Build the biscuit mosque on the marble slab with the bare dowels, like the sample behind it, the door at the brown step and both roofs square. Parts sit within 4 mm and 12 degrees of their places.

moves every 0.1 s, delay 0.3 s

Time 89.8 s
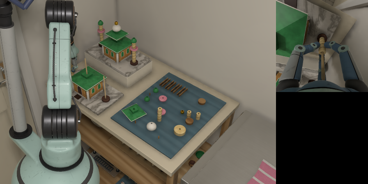C543 R418774590499600501438499579015t500485646i513508646m486508646e431659522

Rt500502499i498499499
Rt500501500i499500500m501500500
Rt500499500i501501500m499501500
R500496500t500497500i503502500m497502500
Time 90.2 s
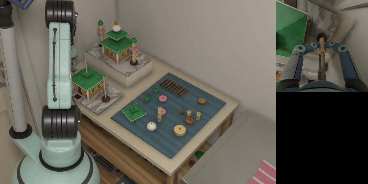C543 R418774590499600501438499578015t500485646i513508646m486508646e431659522

R500481500t500494500i505502500m495502500
R501465500t500483500i514508500m486508500
R504454499t500481500i517509500m485509500
R510451498t500485500
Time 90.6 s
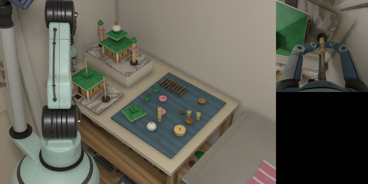C543 R418770590499600501438499578021t500482647i516509647m483509646e431658520

R525461494
R540475491i503502500
R549488489
R552498487
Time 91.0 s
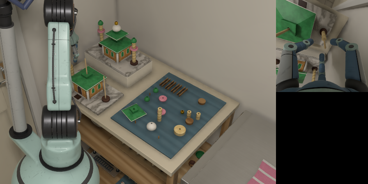C543 R424751589499600501438498578056t500463647i532518647m469518646e434651511

R553505486
R552510486499500499500
R552512486
R551513486
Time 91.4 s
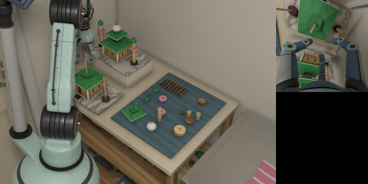C543 R445749583498600501438498578058t500463647i532519647m468518646e442648505

R551514486
R550516485
R549517485
R549517485
